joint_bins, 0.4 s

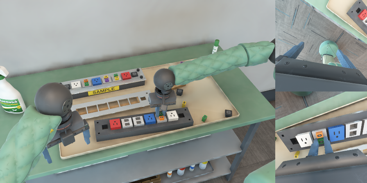R joints 108 41 -105 117 101 -82 -84, 665 -107 69, 1 0 -100, 38 93 0, 19. L joints 118 68 -84 122 -63 110 -120, 543 345 313, 0 0 -100, 0 -100 0, 110. Torso joints 447. Camera 52 432 1004, 59 -40 -70, -55 -83 1

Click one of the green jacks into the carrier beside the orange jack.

129 128 129 127 130 126 127 18 128 128 128 128 128 128 128 255 128
